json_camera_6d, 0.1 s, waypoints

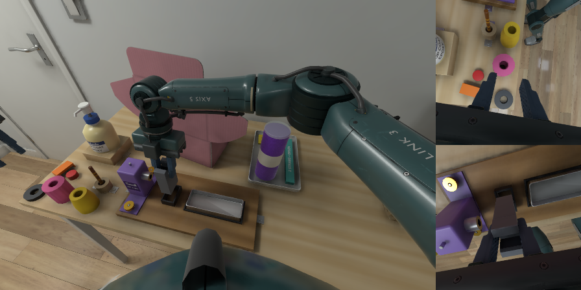R -139 69 490, -3 81 58, 97 17 -18, 29. L -533 28 477, 46 74 50, -32 66 -68, 37. Base. Head -3 44. Camera 535, 0 -72 -70
{"right": {"position": [-0.139, 0.069, 0.490], "rotation": [0.247, -0.558, 0.793, 0.969, 0.169, -0.182], "gripper": 0.029}, "left": {"position": [-0.533, 0.028, 0.477], "rotation": [0.832, -0.154, -0.533, -0.316, 0.659, -0.683], "gripper": 0.037}, "base": [0.000, 0.000, 0.000], "head": [-0.049, 0.774]}

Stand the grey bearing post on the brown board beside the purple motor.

{"right": {"position": [-0.140, 0.075, 0.498], "rotation": [0.238, -0.559, 0.794, 0.971, 0.163, -0.176], "gripper": 0.000}, "left": {"position": [-0.531, 0.028, 0.476], "rotation": [0.829, -0.145, -0.541, -0.327, 0.658, -0.678], "gripper": 0.037}, "base": [0.000, 0.000, 0.000], "head": [-0.034, 0.774]}
